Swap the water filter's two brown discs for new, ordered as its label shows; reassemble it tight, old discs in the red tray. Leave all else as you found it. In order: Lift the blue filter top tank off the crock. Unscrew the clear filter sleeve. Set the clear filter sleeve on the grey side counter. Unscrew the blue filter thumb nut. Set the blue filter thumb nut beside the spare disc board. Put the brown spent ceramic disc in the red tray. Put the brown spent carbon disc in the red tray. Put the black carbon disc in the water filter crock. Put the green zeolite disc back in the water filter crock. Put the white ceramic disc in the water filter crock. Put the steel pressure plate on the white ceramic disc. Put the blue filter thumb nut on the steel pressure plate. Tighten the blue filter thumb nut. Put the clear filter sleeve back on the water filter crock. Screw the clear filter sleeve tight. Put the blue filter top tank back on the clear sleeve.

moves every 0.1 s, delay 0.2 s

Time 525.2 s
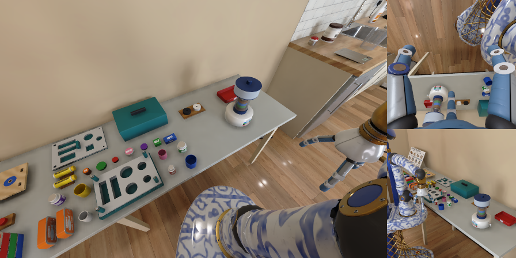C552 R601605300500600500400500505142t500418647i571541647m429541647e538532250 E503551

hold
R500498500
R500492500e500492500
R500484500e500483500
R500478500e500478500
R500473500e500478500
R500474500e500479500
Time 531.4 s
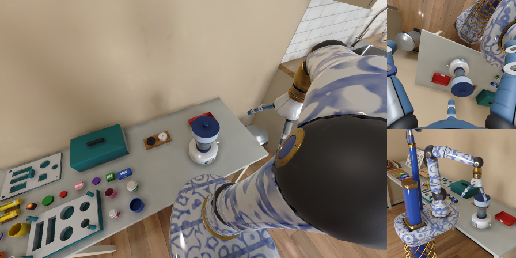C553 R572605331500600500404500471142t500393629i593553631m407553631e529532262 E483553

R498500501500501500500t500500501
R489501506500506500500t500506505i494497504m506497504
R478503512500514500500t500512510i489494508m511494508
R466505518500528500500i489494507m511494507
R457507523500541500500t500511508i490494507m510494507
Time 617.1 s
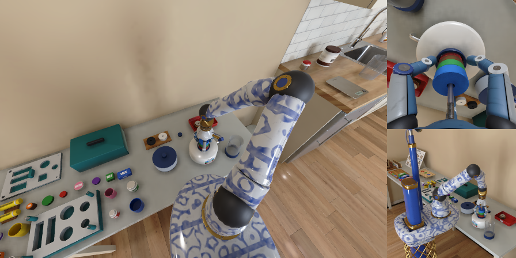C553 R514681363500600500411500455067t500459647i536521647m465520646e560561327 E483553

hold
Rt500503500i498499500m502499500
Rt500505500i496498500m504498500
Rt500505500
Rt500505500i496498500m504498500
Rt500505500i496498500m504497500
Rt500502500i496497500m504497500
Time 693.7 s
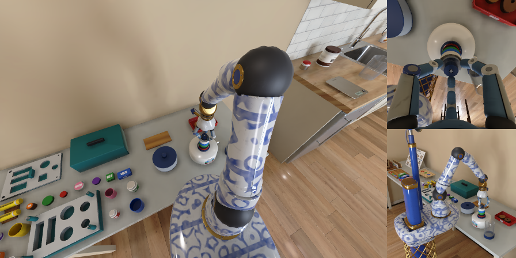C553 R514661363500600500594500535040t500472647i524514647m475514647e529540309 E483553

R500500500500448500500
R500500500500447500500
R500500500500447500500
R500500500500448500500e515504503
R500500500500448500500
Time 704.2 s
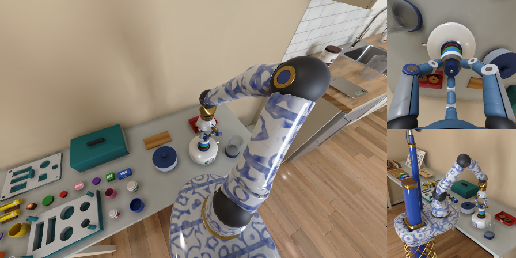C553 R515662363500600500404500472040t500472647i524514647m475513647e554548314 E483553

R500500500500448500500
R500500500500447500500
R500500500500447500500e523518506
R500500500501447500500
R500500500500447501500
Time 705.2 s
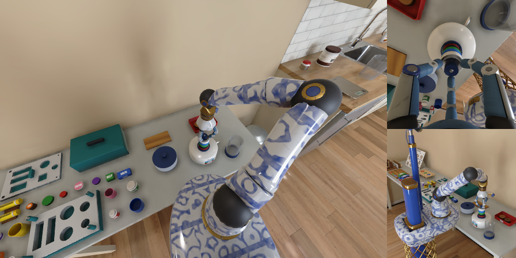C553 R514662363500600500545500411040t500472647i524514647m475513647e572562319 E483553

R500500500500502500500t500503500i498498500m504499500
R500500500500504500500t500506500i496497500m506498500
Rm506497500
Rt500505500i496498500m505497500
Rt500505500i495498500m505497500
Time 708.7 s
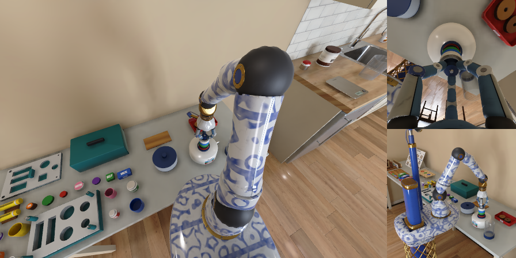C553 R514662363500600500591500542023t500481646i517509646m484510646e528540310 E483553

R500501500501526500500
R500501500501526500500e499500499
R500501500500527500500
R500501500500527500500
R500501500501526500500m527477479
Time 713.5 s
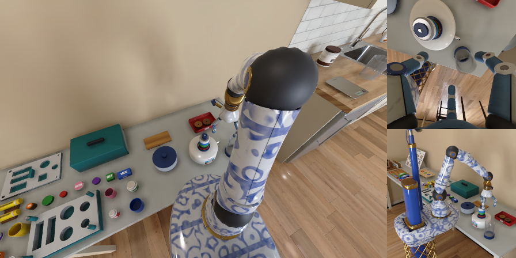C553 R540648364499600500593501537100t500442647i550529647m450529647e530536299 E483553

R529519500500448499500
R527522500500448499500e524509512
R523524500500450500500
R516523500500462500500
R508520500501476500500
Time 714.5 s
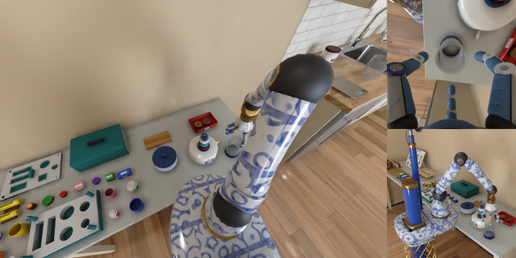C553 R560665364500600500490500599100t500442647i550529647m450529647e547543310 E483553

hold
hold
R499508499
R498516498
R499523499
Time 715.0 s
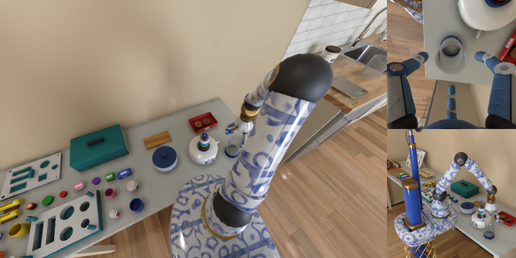C553 R560666364500600500490500599100t500442647i550529647m450529647e547543310 E483553

R499526499
R499522500
R500515500
hold
R500501500
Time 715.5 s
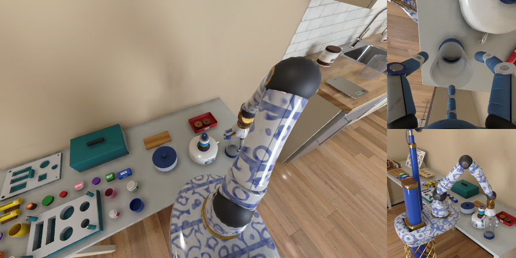C553 R559678363500600500490500599100t500442647i550529647m450529647e549548317 E483553

R500500500
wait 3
Rt500507500i496498500m503497500
hold
Rt500505500i496498500m503498500
Ri496497500m504498500
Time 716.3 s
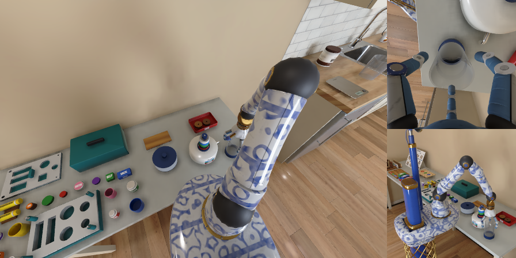C553 R559679363500600500490500599095t500446647i549528647m451528647e550549318 E483553

Ri496497500m504498500
Rt500501500i496497500m504498500
Rt500504500i496498500m504498500
Rt500504500i496498500m504498500
Rt500505500i496498500m504498500
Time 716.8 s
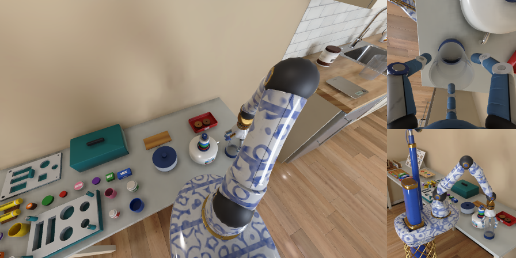C553 R559679363500600500490500599086t500448647i544525647m456525647e550549318 E483553

Rt500505500i496498500m500500499
Rt500505500i499500500
Rt500501500i499500500m501499500
Rt500507499i489494498m512493499
Rt500515497i479487495m522487496
Rt500521495i473484492m528484492
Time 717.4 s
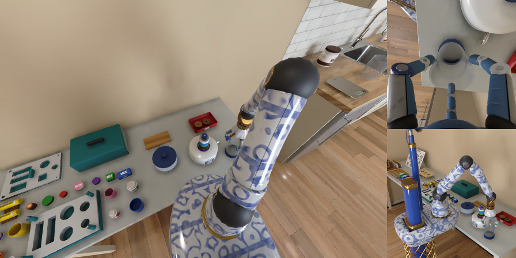C553 R559679363500600500490500599078t500455647i540524647m457525646e550549318 E483553

hold
hold
R500499500
R500492500500499500500
R500480500500497500500
R499468500500485500500
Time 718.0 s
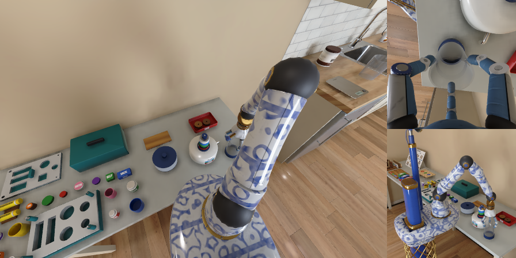C553 R559679363500600500490500599074t500456647i539522646m460523646e550549318 E483553

R498457500500467500500
R497452500500454500500
R495451500500449500500
R493452500500447500500
R490453501499447500500
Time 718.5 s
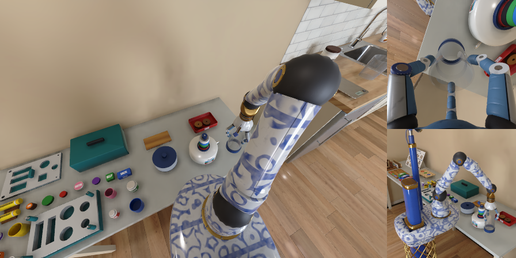C553 R558660363500600500449500586074t500456647i539522646m460523646e548541306 E483553

R486454500499447500500
R482456500500447500500
R477459500500447500500
R472462500500447500500
R466468501500447500500
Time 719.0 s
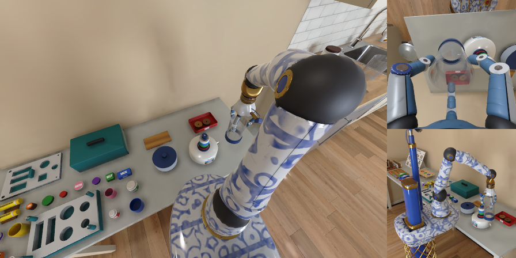C553 R552635363500600500400500503074t500456647i539522646m460523646e540535292 E483553

R461476500499447500500
R456485500499446500500
R454495500500447501500
R455506500500450501500
R460516499500457500500e506502511
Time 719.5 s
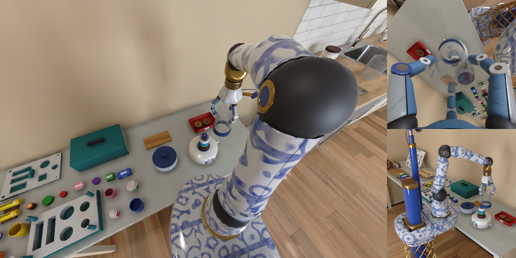C553 R530619363501600500453500412074t500456647i539522646m460523646e530532286 E483553

R471519500500469500500e509503513
R486515500500485501500
R495509499500495501500
Ri473487492m526486493
R500500500
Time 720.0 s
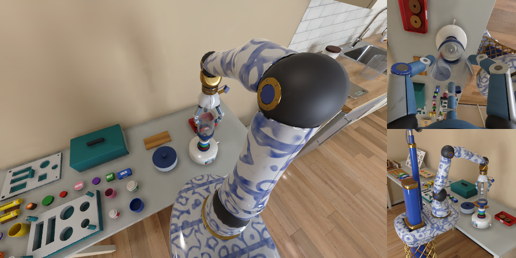C553 R514627363501600500508500400074t500456647i539522646m460523646e533533290 E483553

hold
hold
hold
R501510500
R502521501
R502531501
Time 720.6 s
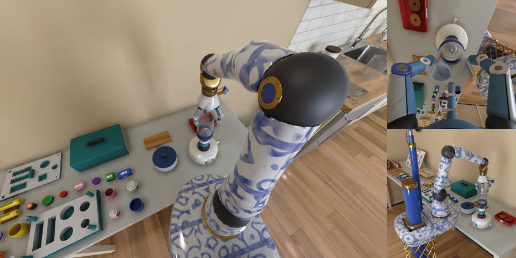C553 R514628364500600500509500400074t500456646i539522646m460523646e533533291 E483553

R500536500
R500539499
R500539500
R500531500
R500522499
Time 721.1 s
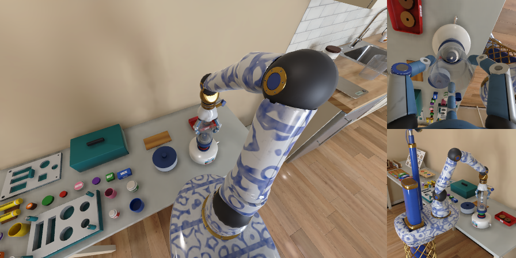C553 R515649364500600500509500400074t500456646i539522646m460523646e540538304 E483553

R500511499
R500503499
hold
R500499500
hold
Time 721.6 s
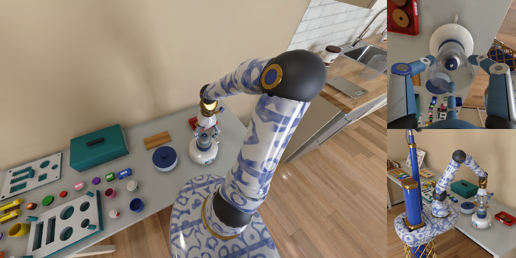C553 R515656364500600500509500400074t500456646i539522646m460523646e541540308 E483553

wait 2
R500500500
R500502501
R501504501
R501505500
R500505499
R500504500
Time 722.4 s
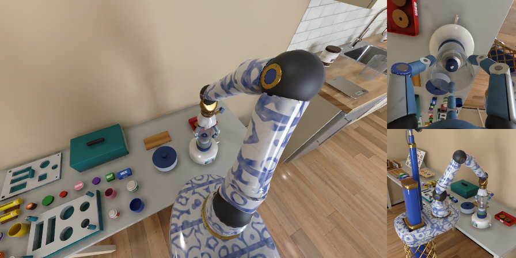C553 R515657364500600500509500400074t500456646i539522646m460523646e542541309 E483553

R500505500
R501505500
R501499500
hold
hold
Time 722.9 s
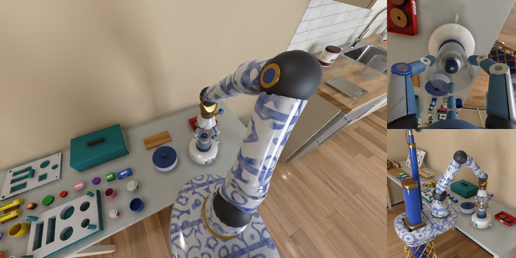C553 R515659364500600500509500400074t500456646i538523646m459523647e542542310 E483553

hold
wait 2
R501500500500514500500
R501500500500529500500i475485492m528487492
R501500500500542500500
R501500499500550500500
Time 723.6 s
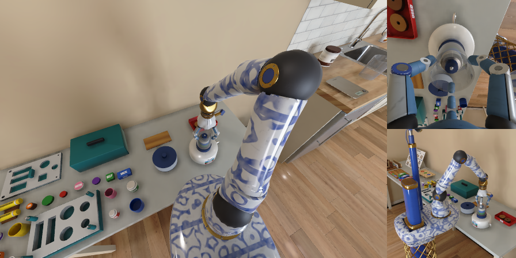C553 R515659364500600500495500400074t500456646i538523646m459523647e541541310 E483553

R501500499500553500500
R501500499500554500500
R501500499500554500500
R500500498500553500500i473486492m527485492
R500500498500553500500
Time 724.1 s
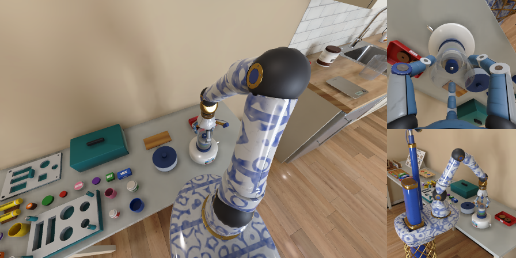C553 R515659363500600500411500455074t500457646i539522646m460525647e534539308 E483553

R500500499499554500500
R499500499499553500500
R499500499500553500500
R499500499500554500500
R499500500500553500500
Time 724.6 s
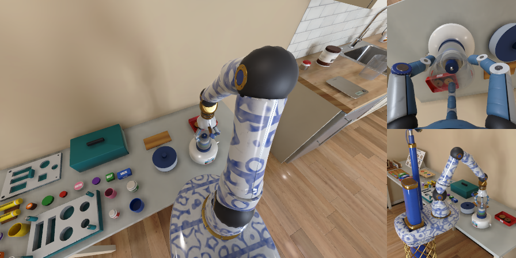C553 R514659363500600500409500542074t500457646i539522646m460524647e529539307 E483553

R499500500500554500500
R499500500500554500500
R499500500499554500500i472487491m526484492
R499500501500553500500
R499500501500553500500
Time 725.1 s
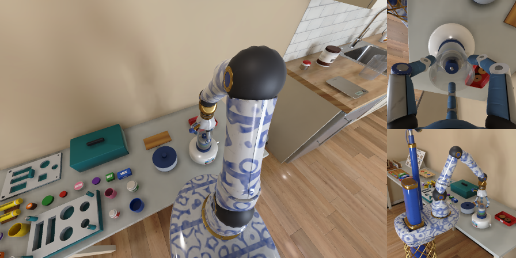C553 R514659363500600500488500599074t500457646i539522646m460524647e524538306 E483553

R499500501500553500500
R500500501500553501500
R500500501500553500500
R500500501500554500500
R500500501500554500500
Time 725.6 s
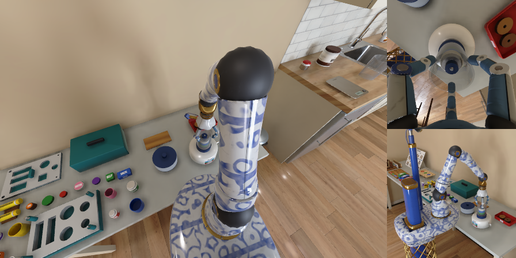C553 R513659363500600500577500564074t500457646i538523646m460524646e519539306 E483553

R501500501500553500500
R501501501500554500500
R501500501500553500500
R501500500500554500500
R501501500501554500500e494501499
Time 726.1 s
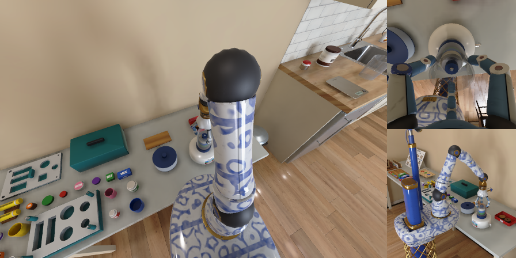C553 R514659364500600499591500459074t500457646i538523646m460524646e513539306 E483553

R501501500500553500500
R501500500500553500500
R501501499500550500500i474486492m527486493
R501500499500531500500
R501500500500511500500
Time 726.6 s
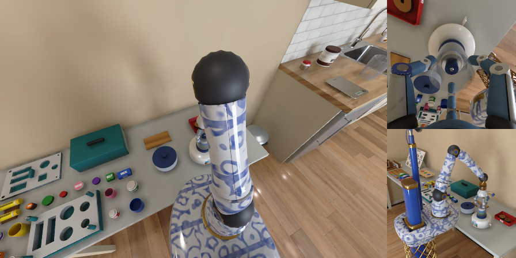C553 R514660364500600500525500403074t500457646i538523646m460524646e510540306 E483553

hold
hold
R500501500500498500500t500515497i480490495m521489495
R500501500500497500500t500505499i493496499m507496499
R500500500500497500500t500499500i501500500m500501500
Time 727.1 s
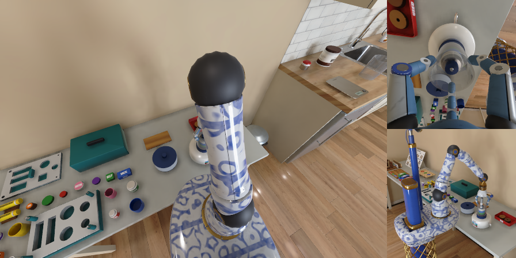C553 R514660364500600500507500400074t500457646i538523646m460524646e508540306 E483553

R500501500500497500500t500499500m500501500
R500501500500492500500t500498500i502500500m499501500
R500500500500485500500t500498500i502500500m499501500
R500499500500474500500t500494500i505502500m496503500
R500499499500464500500t500491500i507503500m494504500
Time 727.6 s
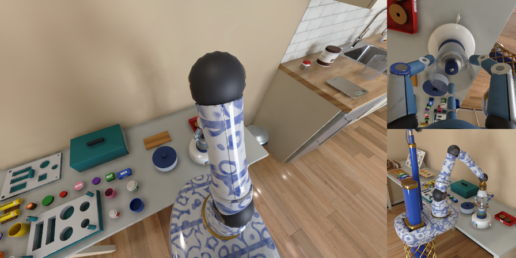C553 R514660364500600500517500401080t500454646i540524646m457525646e508540306 E483553

R500500500501455500500t500494500i505503500m496503500
R500500500501449500500m499500500
R500499500500447500500
R500499500500447500500
R500500500500447500500
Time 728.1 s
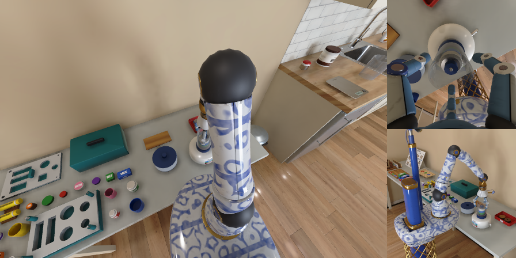C553 R514660364500600500582500442093t500446646i546527646m452528647e512539306 E483553

R500500500500446500500
R500500500500446500500
R500500500500446500500
R500499499500447500500
R500499499500447500500
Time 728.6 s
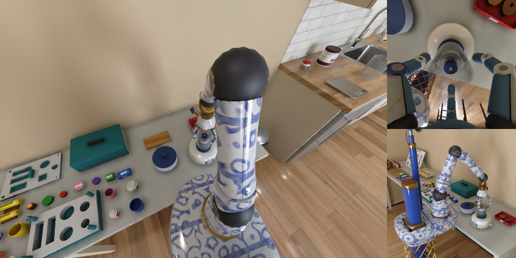C553 R514660364500600500588500548092t500446646i546527646m453527647e518539306 E483553

R500500500500446500500
R500500500500446500500
R500500500500446500500
R500500500500446500500
R500500500500447500500
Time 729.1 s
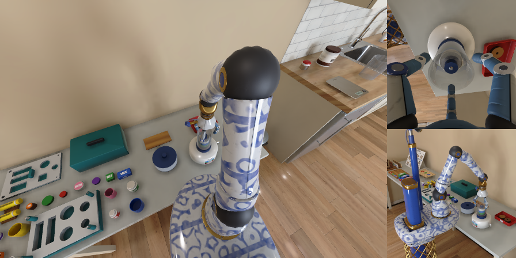C553 R514660363500600500505500600092t500446646i546527646m453527647e523539307 E483553

R500500500500447500500
R500500500500446500500
R500500500500450500500
R500500500500469500500
R500500500500489500500
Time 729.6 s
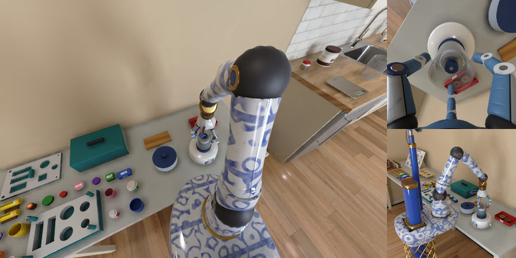C553 R514660363500600500419500559092t500446646i546527646m453527647e527539308 E483553

hold
hold
R500499499500502500500t500503500i497498500m503499500
R500499499500503500500t500505500i495497500m505498500
R500500500500503500500t500505500
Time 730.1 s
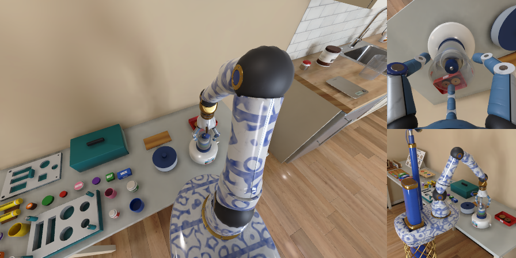C553 R514660363500600500414500551091t500447646i546527646m453527647e528539307 E483553

Rt500505500i496497500m504497500
Rt500505500i496497500m504497500
R500500500500502500500t500505500i496497500m504497500
R500500500500509500500t500499500i500500501m504498500
R500500500500517500500t500501500m501500500
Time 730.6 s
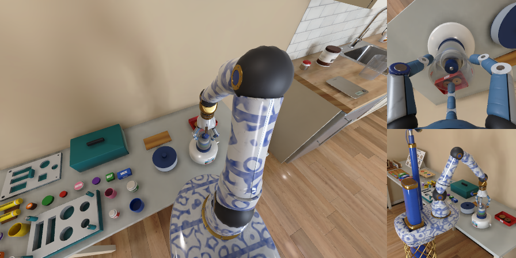C553 R514660363500600500416500554079t500453647i541524646m459524647e528539308 E483553

R500500500500527500500t500509498i488494498m510494498
R500500500499536500500t500519497i476487494m520487495
R500500500499543500500t500525494i469482490m528482491
R500499500500547500500i470483490
R500499500500548500500
